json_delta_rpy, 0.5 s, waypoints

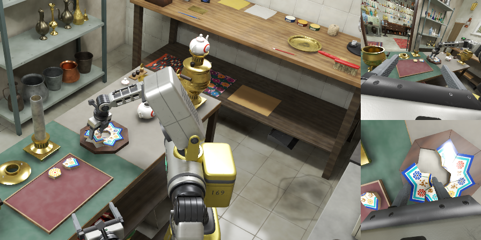R 397 -524 63, 19 -15 -97, -65 -76 -1, 57. L 347 197 336, 39 -92 -7, -92 -39 2, 110. Base. Camera 247 1175 1461, -11 -79 -60, -99 7 9

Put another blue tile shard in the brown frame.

{"right": {"position": {"x": -0.9, "y": -1.3, "z": -3.1}, "rotation": {"roll": -0.4, "pitch": 0.1, "yaw": -0.1}, "grip": 0.42}, "left": {"position": {"x": 0.0, "y": 0.2, "z": 0.0}}}
